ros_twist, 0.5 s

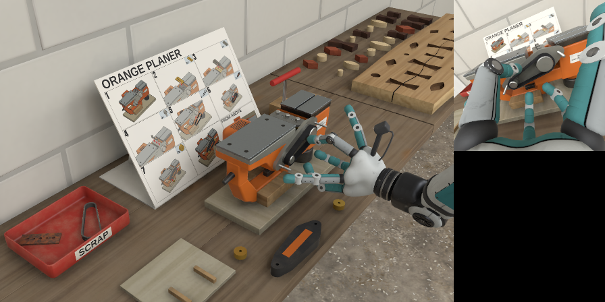R 643 -401 130, 100 -3 2, 2 -28 -96, 52, tips 0 -34 146, 113 -37 129, 20 28 146, -20 27 146, -112 -36 130. Base. Camera 237 390 698, 53 -65 -54, -78 -63 0

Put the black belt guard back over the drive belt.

twist: {linear: {x: -0.058, y: 0.000, z: 0.001}, angular: {x: 0.00, y: 0.00, z: 0.00}}
gripper: {position: 0.052}
thumb: {thumb_x: 0.000, thumb_y: 0.000, thumb_z: 0.000}
index: {index_x: 0.000, index_y: 0.000, index_z: 0.000}
middle: {middle_x: 0.000, middle_y: 0.000, middle_z: 0.000}
ring: {ring_x: 0.000, ring_y: 0.000, ring_z: 0.000}
little: {little_x: 0.000, little_y: 0.000, little_z: 0.000}
cmd_vel: {linear: {x: 0.000, y: 0.000}, angular: {z: 0.000}}
